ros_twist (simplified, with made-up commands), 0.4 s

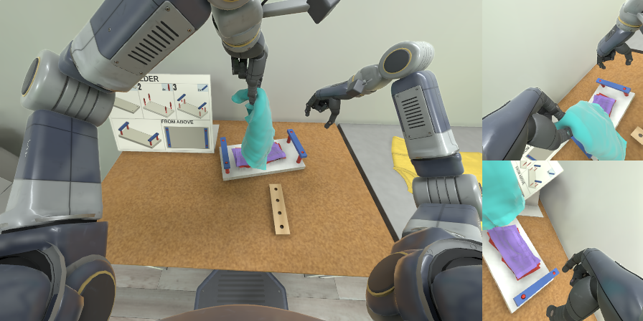R 559 -259 1033, 0 0 -100, 80 60 0, 42, tips 15 7 124, 15 86 125, 7 43 74, -9 40 66, -21 39 59. L 457 -29 1177, 1 0 -100, -97 26 -1, 0, tips 16 -35 125, 19 -53 126, 7 -45 63, -10 -43 56, -22 -42 51. Base. Head 0 52. Camera 109 -2 1374, 62 0 -79, 0 -100 0

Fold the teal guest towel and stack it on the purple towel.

right_twist: {linear: {x: 0.000, y: 0.000, z: 0.000}, angular: {x: 0.00, y: 0.00, z: 0.00}}
right_gripper: {position: 0.042}
right_thumb: {thumb_x: 0.000, thumb_y: 0.000, thumb_z: 0.000}
right_index: {index_x: 0.000, index_y: 0.000, index_z: 0.000}
right_middle: {middle_x: 0.000, middle_y: 0.000, middle_z: 0.000}
right_ring: {ring_x: 0.000, ring_y: 0.000, ring_z: 0.000}
right_little: {little_x: 0.000, little_y: 0.000, little_z: 0.000}
left_twist: {linear: {x: -0.176, y: 0.060, z: -0.038}, angular: {x: -0.01, y: 0.00, z: -0.58}}
left_gripper: {position: 0.000}
left_thumb: {thumb_x: 0.000, thumb_y: 0.000, thumb_z: 0.000}
left_index: {index_x: 0.000, index_y: 0.000, index_z: 0.000}
left_middle: {middle_x: 0.000, middle_y: 0.000, middle_z: 0.000}
left_ring: {ring_x: 0.000, ring_y: 0.000, ring_z: 0.000}
left_little: {little_x: 0.000, little_y: 0.000, little_z: 0.000}
cmd_vel: {linear: {x: 0.000, y: 0.000}, angular: {z: 0.000}}
head: {pan: 0.00, tilt: 0.00}
